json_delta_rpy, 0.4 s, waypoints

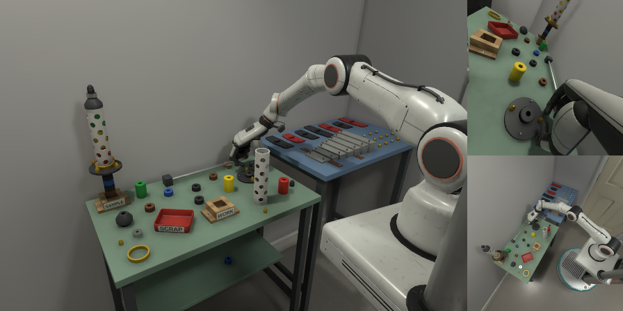R 809 71 747, 2 -3 -100, 33 95 -2, 5, tips 24 48 154, 25 86 157, 9 63 99, -14 58 91, -31 56 83. Base. Camera -230 553 1330, 84 -34 -42, -38 -93 0

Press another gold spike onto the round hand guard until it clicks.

{"arm": {"position": {"x": -64.5, "y": -25.9, "z": 62.5}, "rotation": {"roll": -9.0, "pitch": 5.4, "yaw": -25.8}, "thumb": {"thumb_x": 0.1, "thumb_y": 0.6, "thumb_z": 0.0}, "index": {"index_x": -0.3, "index_y": -0.4, "index_z": -0.8}, "middle": {"middle_x": -0.6, "middle_y": 0.1, "middle_z": 5.0}, "ring": {"ring_x": 0.0, "ring_y": 0.0, "ring_z": 2.7}, "little": {"little_x": 1.1, "little_y": -0.2, "little_z": 1.5}}, "base": {"forward": -0.1, "left": 0.1, "turn_left": 0.0}}
